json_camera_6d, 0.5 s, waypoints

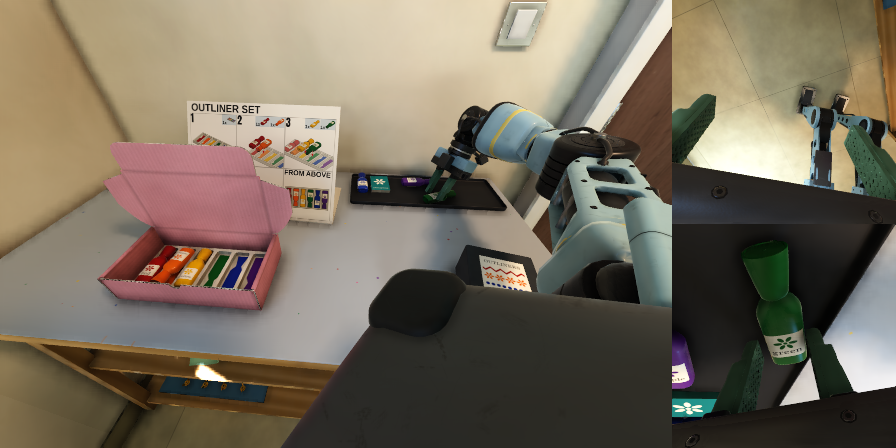R 299 -95 737, -34 81 47, 40 58 -71, 37. L -389 324 -2, 0 77 64, 62 -50 60, 110. Base. Head -52 40. Camera 433, 0 -77 -64
{"right": {"position": [0.299, -0.095, 0.737], "rotation": [0.852, 0.056, 0.521, 0.397, 0.581, -0.711], "gripper": 0.037}, "left": {"position": [-0.389, 0.324, -0.002], "rotation": [-0.784, -0.398, 0.476, 0.620, -0.504, 0.601], "gripper": 0.110}, "base": [0.000, 0.000, 0.000], "head": [-0.901, 0.697]}

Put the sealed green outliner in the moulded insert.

{"right": {"position": [0.298, -0.093, 0.745], "rotation": [0.852, 0.054, 0.520, 0.397, 0.581, -0.710], "gripper": 0.037}, "left": {"position": [-0.389, 0.324, -0.002], "rotation": [-0.784, -0.398, 0.476, 0.620, -0.504, 0.601], "gripper": 0.110}, "base": [0.000, 0.000, 0.000], "head": [-0.900, 0.697]}
